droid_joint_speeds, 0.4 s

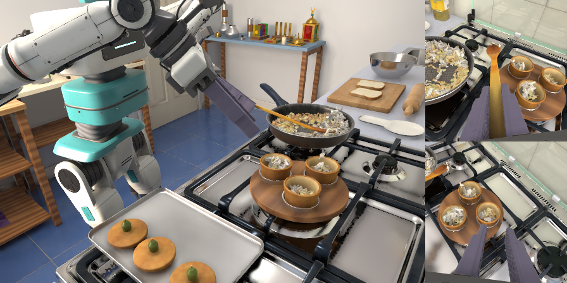R joints 93 54 -70 76 -88 73 -7, 656 -314 264, 56 32 -77, 49 -87 0, 30. L joints 110 -4 -108 92 -127 82 126, 578 -71 199, 83 5 -55, 24 -94 26, 17. Torso joints 380. Base. Camera 811 -785 493, -38 80 -47, 91 42 -3

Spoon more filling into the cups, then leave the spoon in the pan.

[-0.01, 0.00, 0.00, 0.01, 0.00, -0.01, 0.00, 0.77, -0.11, -0.09, -0.27, -0.24, -0.01, 0.32, 0.21, 1.00, 0.004, 0.000, 0.000, 0.000]
